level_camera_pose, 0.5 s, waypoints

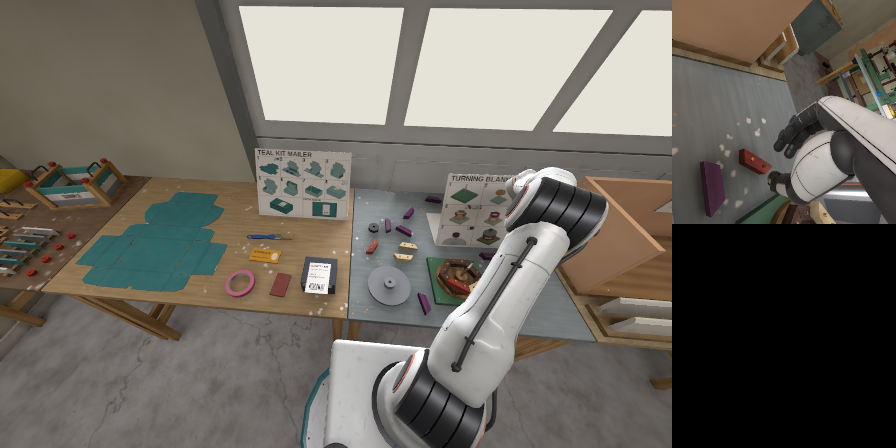R 620 714 419, -21 97 -11, 60 4 -80, 33, tips 21 39 176, 34 93 178, 9 94 178, -14 57 94, -30 55 84. Base. Camera 799, 0 76 65, 100 0 0
R655678355479597489560504420033t500500500i500500500m500500500r500500500l500500500 B500500500

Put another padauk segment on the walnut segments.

R659682356482598488569504427032
